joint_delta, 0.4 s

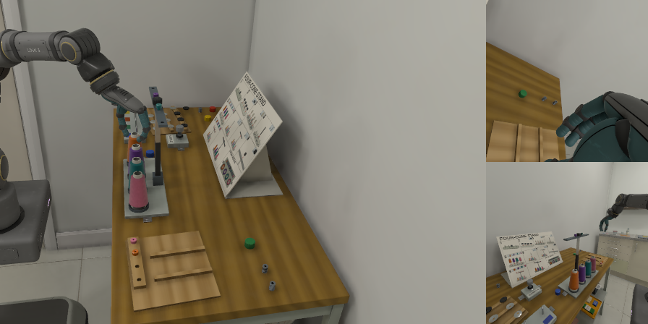R joints -87 28 -129 96 28 64 -8, 428 -125 305, 3 0 -100, 84 -55 3, 26, tips 13 20 105, 18 59 106, 3 59 105. Torso joints 383. Base. Camera 414 -1036 780, 25 82 -51, 97 -24 10

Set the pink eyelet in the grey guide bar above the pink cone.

R579572583648486373637501t500500500i500499500m500500500 B500500500
